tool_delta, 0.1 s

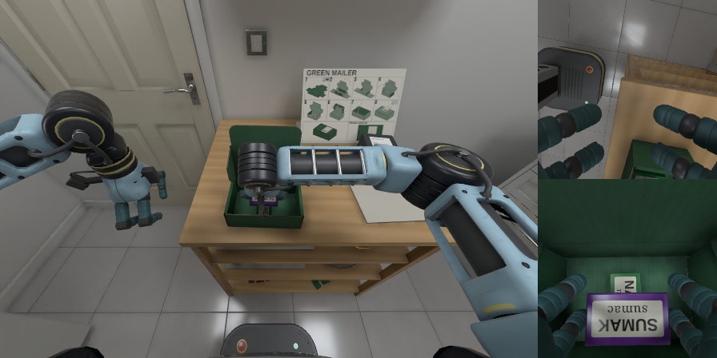R -12 405 330, 3 88 48, 100 -1 -4, 72, tips 19 -44 131, 19 44 131, -19 45 131, -19 -45 131. L -258 351 229, -1 100 0, -18 0 98, 38, tips 19 27 111, 19 -27 112, -19 -27 111, -19 27 112. Base. Head 0 47. Camera 502, 0 73 68, 100 0 0

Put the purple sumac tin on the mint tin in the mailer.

R495497531501503500501t500500500i500500501m500482499r500518499 L500500500500500500499t500501500i500500500m500499500r500500500 E501500
